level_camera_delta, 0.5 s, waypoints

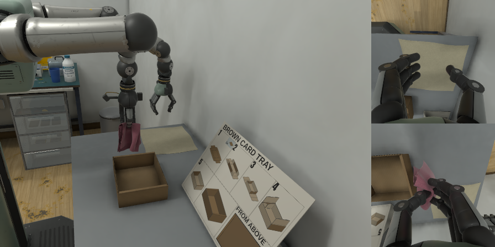R -201 502 964, -1 100 2, -33 -2 94, 2, tips 0 -13 144, 23 -1 145, 0 6 148, -23 -3 145. L -78 545 1216, -2 100 0, 94 2 33, 54, tips 0 37 145, 23 -35 146, 0 -35 147, -23 -35 146. Base. Camera 670, 3 45 89, 100 -8 0

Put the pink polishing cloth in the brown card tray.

R555601336513503504498t500506498i500498499m500493497r500499500 L500500500500500500501t500500500i500500500m500500500r500500500 B500500500
